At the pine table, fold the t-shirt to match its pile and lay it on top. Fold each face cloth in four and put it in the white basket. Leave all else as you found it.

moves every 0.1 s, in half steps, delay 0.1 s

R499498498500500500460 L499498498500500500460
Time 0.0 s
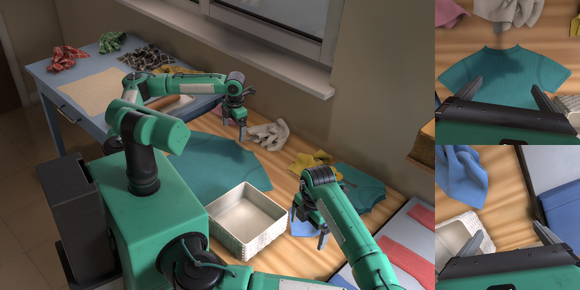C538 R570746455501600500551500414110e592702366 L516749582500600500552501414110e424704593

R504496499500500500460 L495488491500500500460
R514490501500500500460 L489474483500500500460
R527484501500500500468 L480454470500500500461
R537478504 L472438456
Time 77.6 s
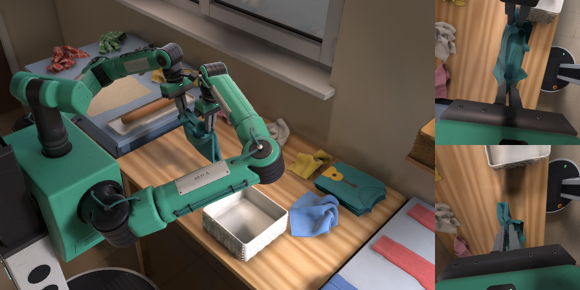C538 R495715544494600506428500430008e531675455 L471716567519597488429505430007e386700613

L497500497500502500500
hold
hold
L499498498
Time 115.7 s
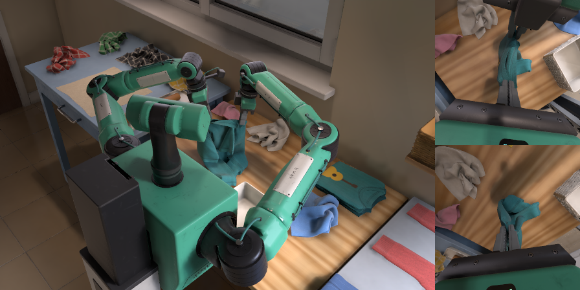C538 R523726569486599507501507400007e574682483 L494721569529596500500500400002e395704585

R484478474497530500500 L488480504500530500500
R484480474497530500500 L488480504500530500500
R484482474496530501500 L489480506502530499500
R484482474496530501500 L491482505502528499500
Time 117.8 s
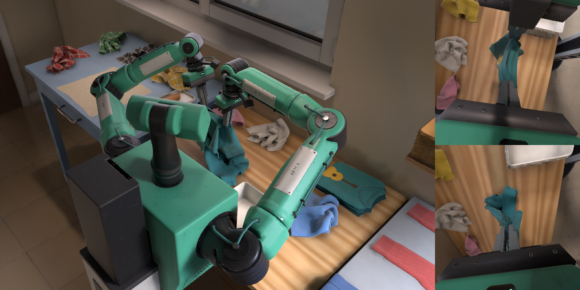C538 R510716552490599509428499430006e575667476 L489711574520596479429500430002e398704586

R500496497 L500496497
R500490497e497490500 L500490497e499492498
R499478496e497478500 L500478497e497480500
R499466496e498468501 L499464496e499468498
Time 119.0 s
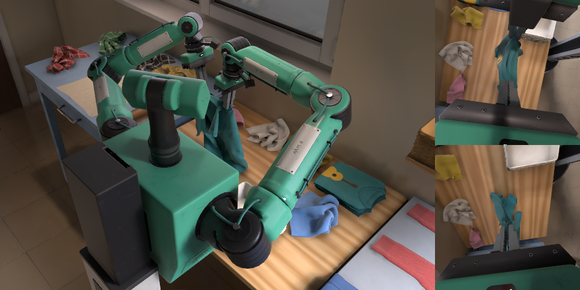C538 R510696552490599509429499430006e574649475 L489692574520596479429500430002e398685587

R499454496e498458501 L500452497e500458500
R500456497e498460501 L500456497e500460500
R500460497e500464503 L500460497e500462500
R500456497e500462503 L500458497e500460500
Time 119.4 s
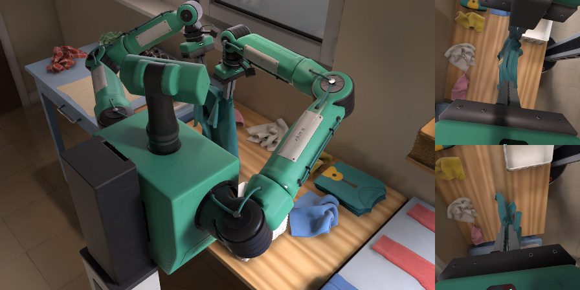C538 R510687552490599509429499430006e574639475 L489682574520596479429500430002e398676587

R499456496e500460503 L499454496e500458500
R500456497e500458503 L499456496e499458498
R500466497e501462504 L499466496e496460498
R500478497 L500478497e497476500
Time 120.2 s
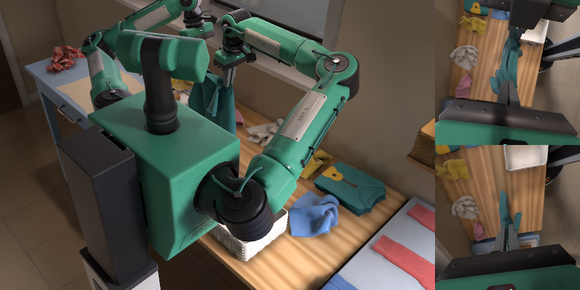C538 R510676553490599509429499430006e575627476 L489671574520596479429500430002e398664586

hold
hold
hold
hold
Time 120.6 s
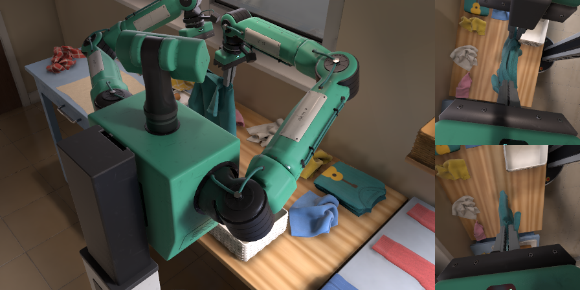C538 R510676552490599509429499430006e575627476 L489671574520596479429500430002e398663586

hold
hold
hold
hold
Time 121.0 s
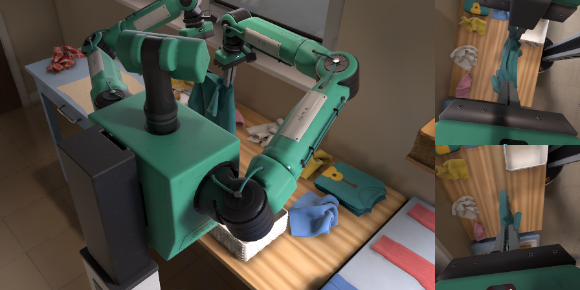C538 R510676553490599509429499430006e575627476 L489671574520596479429500430002e398663586

hold
hold
hold
hold
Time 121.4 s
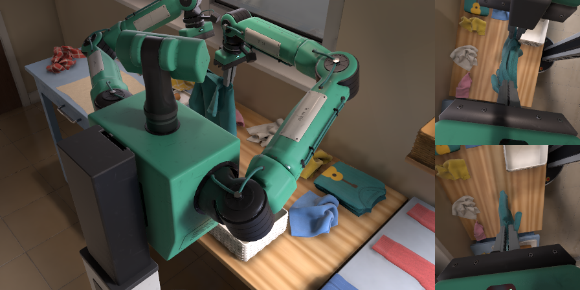C538 R510676552490599509429499430006e575627476 L489671574520596479429500430002e398663586

hold
hold
hold
hold
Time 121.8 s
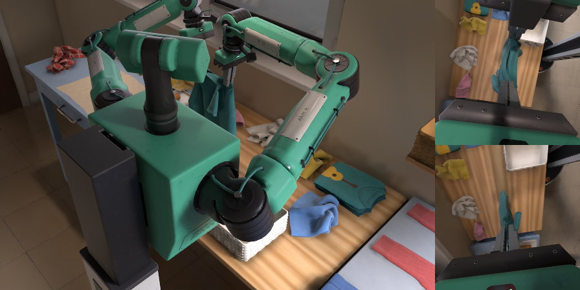C538 R510676552490599509429499430006e575627476 L489671574520596479429500430002e398663586

hold
hold
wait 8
R503496495 L502498496 B500501500
R505496493 L503498495 B499502500
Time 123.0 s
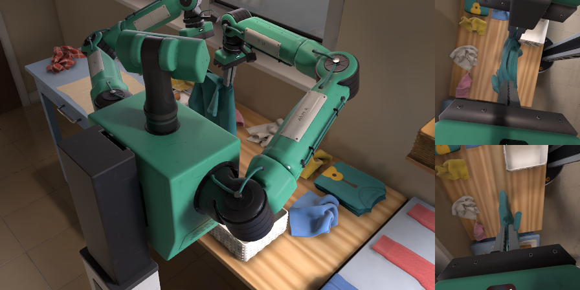C538 R510676552490599509429499430006e575627476 L489671574520596479429500430002e398663586

R506498495 L506498495 B498503500
R506498495 L506496495 B498503500
R508498494 L508496494 B498504500
R509498492 L512498493 B498505500
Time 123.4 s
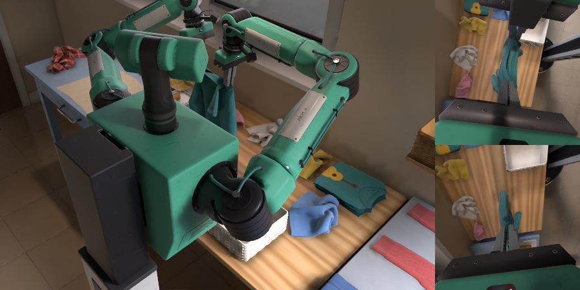C538 R510676552490599509429499430006e574627475 L489671574520596479429500430002e398663587

R512498493 L514498491 B497506500
R512498493 L512498493 B497506500
R514498491 L514498491 B496507500
R517498489 L515498490 B496508500
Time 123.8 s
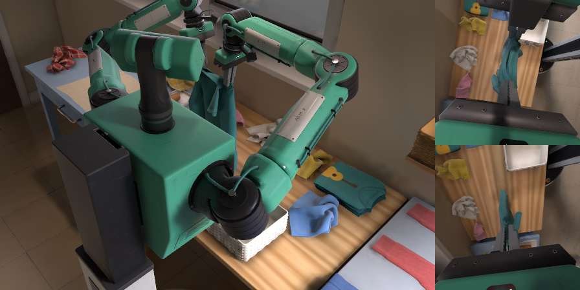C538 R510676553490599509429499430006e574627475 L490671574520596479429500430002e398663589

R518498491 L518496491 B496508499
R518498491 L519496492 B496509499
R521498491 L521498491 B495509500
R522498490 L520498489 B494510500
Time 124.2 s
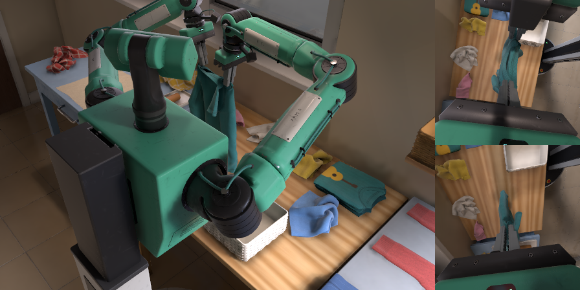C538 R511676552490599509428499430006e573627474 L490671574520596479429500430002e398663591

R522498490 L521498488 B494511500
R524498488 L523498487 B494512500
R525498490 L525498490 B494512500
R527498489 L525498490 B494512500
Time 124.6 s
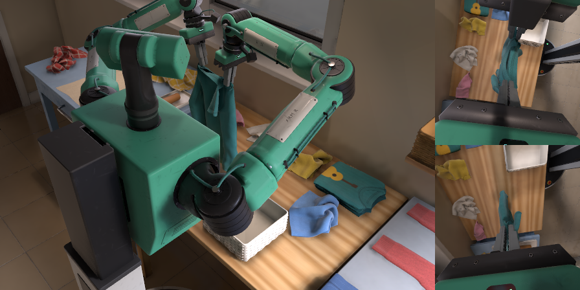C538 R510675552490599510428500430006e571628473 L490671574520596479429500430002e398663594

R528498487 L528498487 B494513499
R528498487 L528498487 B493513499
R528498487 L528496487 B493514500
R527498486 L527496486 B493514500
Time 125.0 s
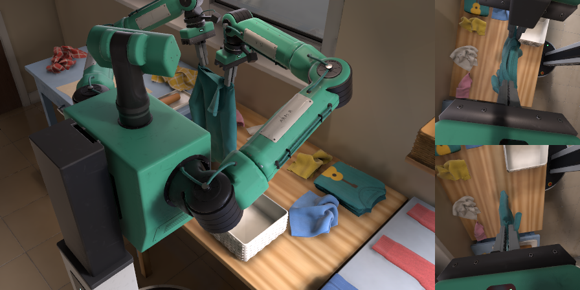C538 R511676552490599510428499430006e569629471 L490671574520596479428500430002e399663597

R530498486 L530498486 B493514500
R533498486 L533498486e531494503 B492514500
R534496485 L534498485 B492515500
R531496485 L531496485 B492516499
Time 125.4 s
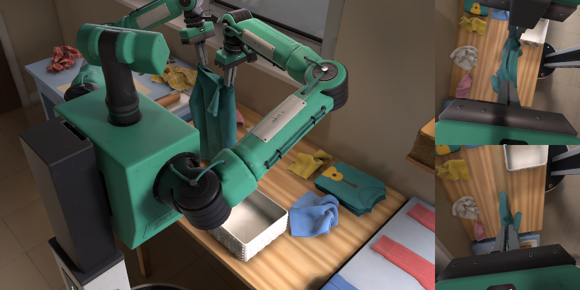C538 R511676552490599509428499430006e567630469 L490671574520596479428500430002e399662600

R531498488 L530498486 B492516499
R534500488 L531498488 B492516500
R534498485 L533498486 B492516500
R534498485 L536496484 B492516500
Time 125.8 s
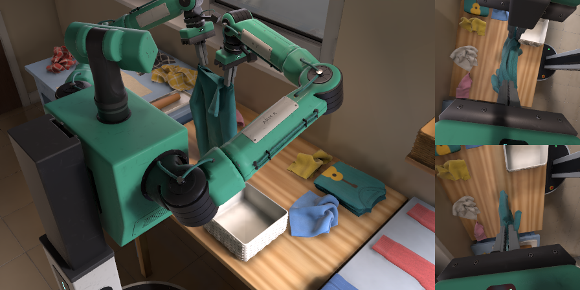C538 R511676552490599509428499430006e563631468 L490671574520596479428500430002e399661603

R531498485 L535498482 B491516499
R534498485 L533498486 B491516499
R534498485 L533498486 B492516500
R533498486 L531496485 B492516500
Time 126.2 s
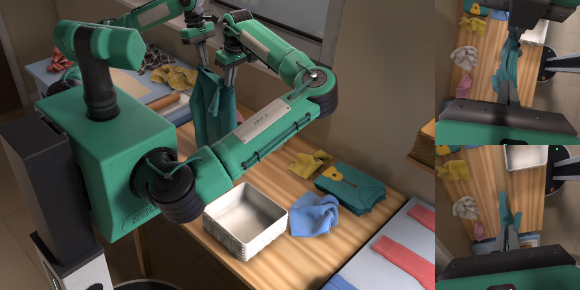C538 R511676552490599510428499431006e560632465 L490671574520596479428500430002e400661605

R533498486 L534498485 B492516500
R534498485 L536498484 B492516499
R531498485 L531496485 B492516500
R534498485 L533498486e532494495 B492516500
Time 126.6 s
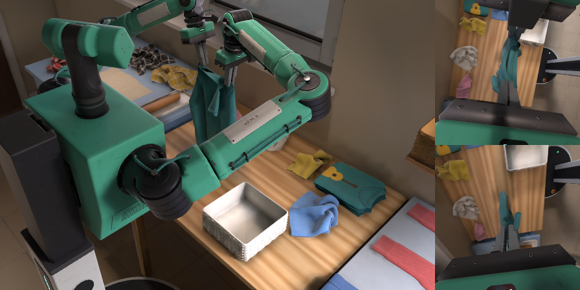C538 R511675552490599509428499430006e556633463 L490671574520596479428500431002e400660607

R533498486 L533498486e529490494 B492515500
R531498488 L531498488e533496494 B492515499
R533498486 L530498486e535496492 B492515499
R531496485e509502482 L530498486 B492515499
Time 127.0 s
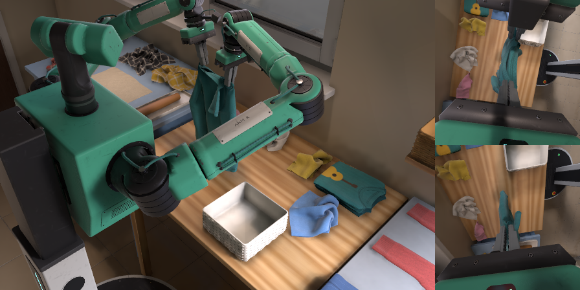C538 R511676552490599509428499431006e551634462 L490671574520596479428500431002e399658608

R528498487e507500484 L530496486 B493514500
R528498487 L528498487 B493514500
R527500489 L527498489 B493514500
R527498489 L527498489 B493513500
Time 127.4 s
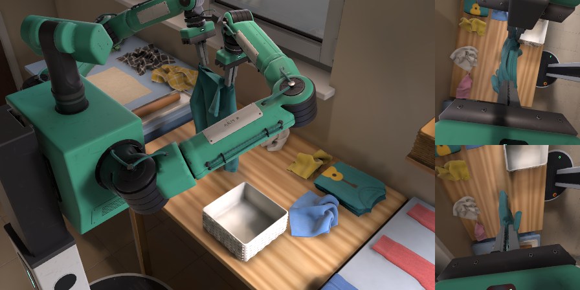C538 R511675552490599510428499431006e547634460 L491671574520596479428500431002e399657609

R526498487 L526496487 B494512500
R526498487 L524498488 B494512500
R525498490 L524498488 B494512499
R522498492 L521498491 B494511499
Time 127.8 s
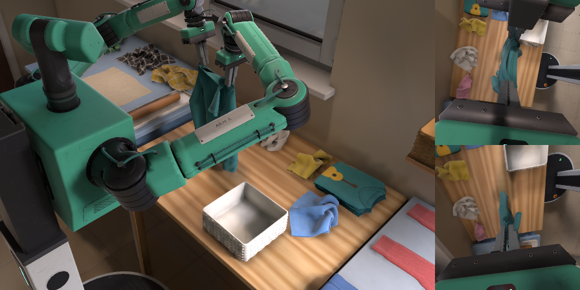C538 R512676552490599510428499431006e543635458 L491671574520596479428500431002e399657609

R521498491 L520498489 B494511500
R518498491 L520498489 B495510500
R518498491 L518498491 B495509500
R516498492 L518498493 B496508500
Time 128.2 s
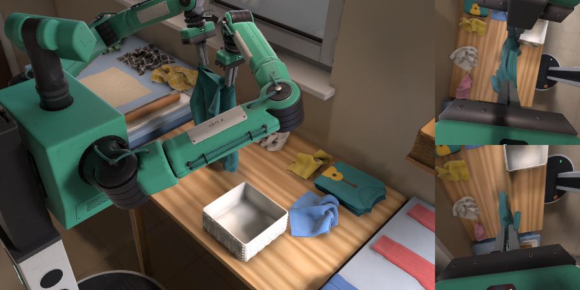C538 R511676552490599510428499431006e539636458 L491671573520596479428500431002e399656609

R516498492 L516498492 B496508500
R515498493 L514498491 B496508500
R512498493 L511498494 B496507500
R509498492 L509496495 B497506500
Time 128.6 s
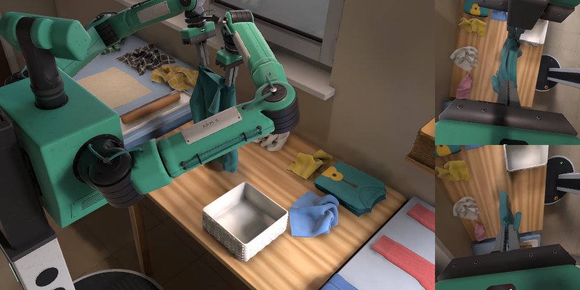C538 R512676552490599510428499431006e536637457 L491671574520596479428500431002e398656609

R509498495 L509498495 B498505500
R509498495 L509498495 B498504500
R507498497 L506498495 B498504499
R505498496 L503498495 B498503499
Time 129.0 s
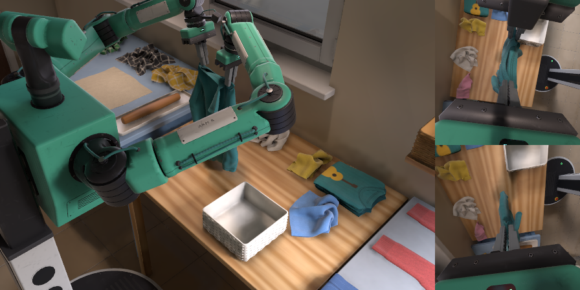C538 R511676552490599509428499431006e534637457 L491671574520596479428500431002e398656609

R502498496 L502498496 B499502500
L500498497 B499501501
hold
L500498497
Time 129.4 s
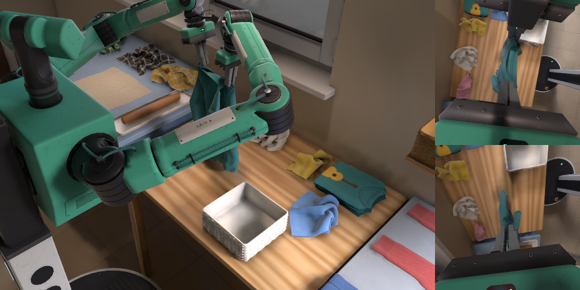C538 R511675552490599510428499431006e533637457 L491671574520596479428500431002e398655608

R499498498
hold
hold
hold
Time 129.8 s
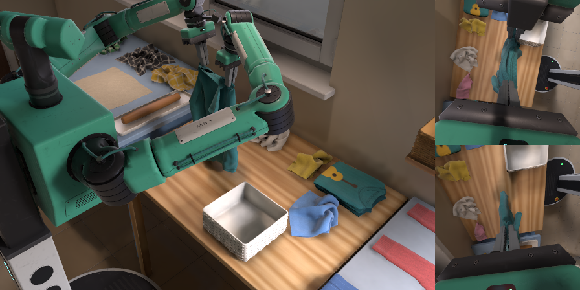C538 R511676552490599510428499431006e533637457 L491671573520596479428500431002e398655608

hold
hold
hold
hold
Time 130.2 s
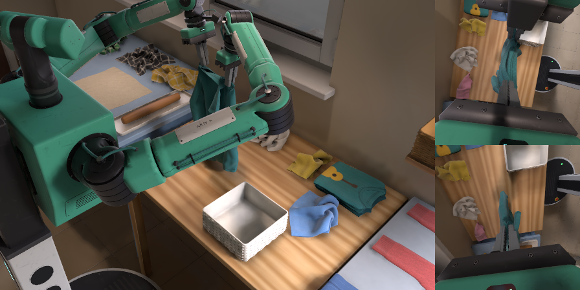C538 R511676552490599510428499431006e533637457 L491671573520596479428500431002e398655608

hold
hold
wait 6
R487498487 L486498489
R474498477 L474498477
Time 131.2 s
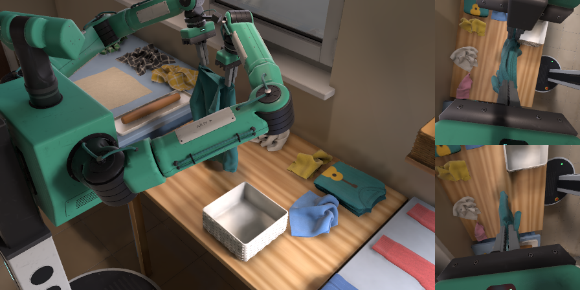C538 R511676552490599510428499431006e533637457 L491671573520596479428500431002e398655608

R458496464 L458498464
R448496455 L446498456
R444496450 L441500453
R442498451 L442500451
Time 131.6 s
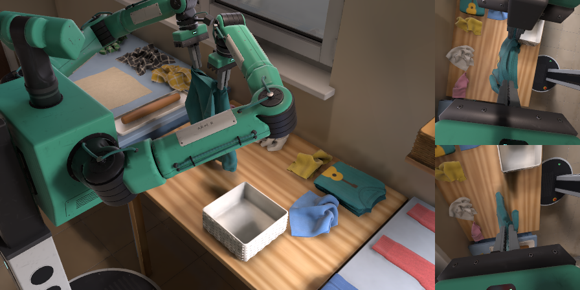C538 R504676545490599510428500431006e534637452 L483671567520596479428500431002e394657610

R444498453 L444500453
R445498452e501490479 L444500453e478498508
R444498450 L444500453e478496508
R444498450 L442500451
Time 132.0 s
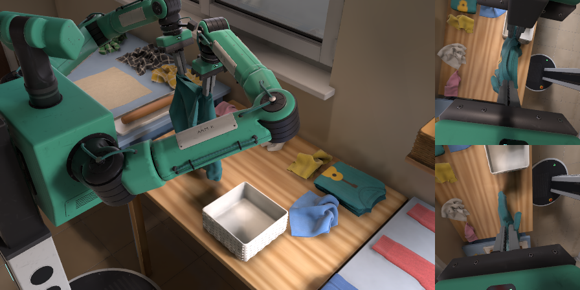C538 R493676536490599510428500431006e535635447 L472671557521596479428500431002e389657612

R442498451 L442500451
R444498453 L442500451
R445498452 L442500451
R444498450 L444500453
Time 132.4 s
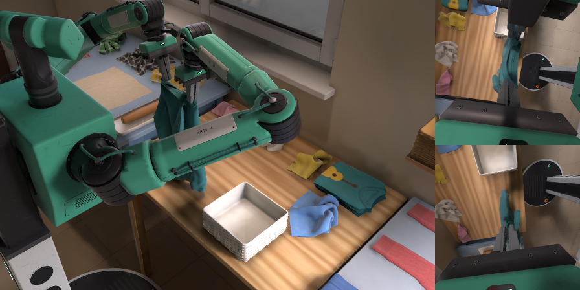C538 R481676526490599510428500431006e535633443 L460671547521596479428500431002e385656614

R444498450 L444500453
R444496453e495484491 L444498453500500500500
R442498451e494480492 L442500451
R444498450 L442500451
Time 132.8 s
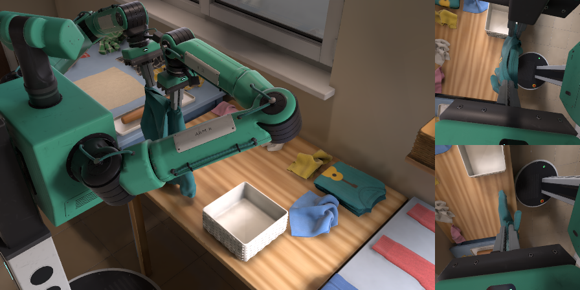C538 R470676516490599510428500431006e535630441 L449671538521596479428500431002e383655614

R444498450 L442500451
R447498453500498500500 L445500454e497482497
R456498461 L455500464501500502500e499482498
R466498471 L467498472e502486499
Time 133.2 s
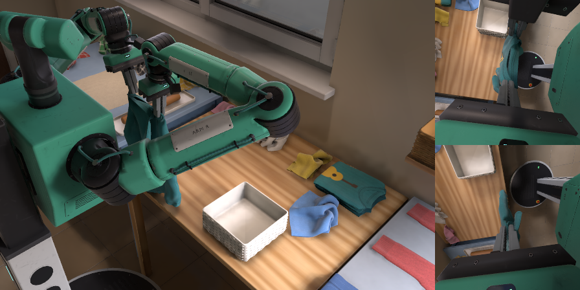C538 R458676506491599510428500431006e533626440 L437671528521595479428501431002e382652614

R482498484 L482498484
hold
hold
hold
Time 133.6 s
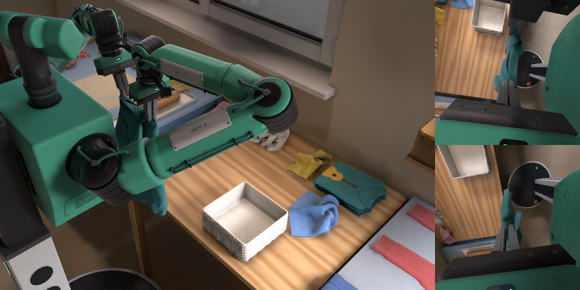C538 R454676502491599510428500430006e532624441 L433671524521596479428500430002e383649613

hold
hold
R496498498 L496498498
hold
